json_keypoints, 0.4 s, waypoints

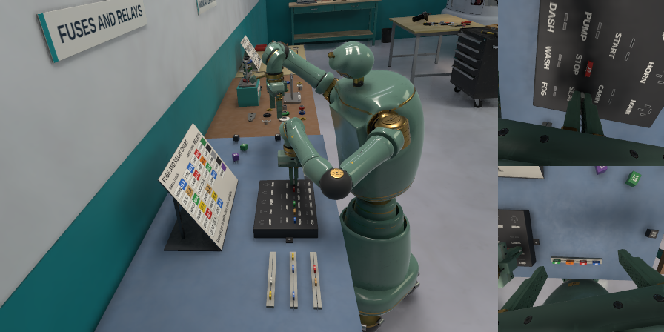R 421 -100 258, 0 0 -100, 0 -100 0, 110. L 416 127 54, 0 -1 -100, 96 -27 0, 4. Base. Camera 724 1247 765, -11 -87 -48, -98 17 -8
{"right": {"points": [420.9, -100.1, 377.5, 420.8, -35.1, 257.5, 420.8, -165.1, 257.5]}, "left": {"points": [416.8, 128.0, 174.3, 428.1, 123.6, 54.3, 404.8, 130.1, 54.3]}, "base": [0.0, 0.0, 0.000]}

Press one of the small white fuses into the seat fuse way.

{"right": {"points": [421.1, -100.1, 377.4, 421.0, -35.2, 257.3, 421.0, -165.2, 257.4]}, "left": {"points": [417.1, 127.9, 167.9, 426.6, 124.1, 47.9, 407.1, 129.5, 47.9]}}
